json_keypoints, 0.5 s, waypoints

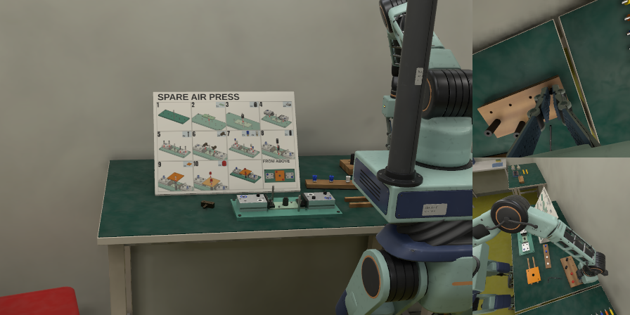R 619 -169 54, 1 0 -100, -10 -99 0, 8. Base. Camera -1107 630 649, 93 -15 -33, -15 -99 3
{"arm": {"points": [618.1, -169.0, 173.9, 620.5, -155.2, 53.9, 617.7, -183.2, 53.9]}, "base": [0.0, 0.0, 0.000]}

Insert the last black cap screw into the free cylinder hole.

{"arm": {"points": [605.6, -148.8, 239.7, 605.4, -139.1, 119.7, 606.5, -159.1, 119.7]}, "base": [0.0, -0.1, 0.000]}
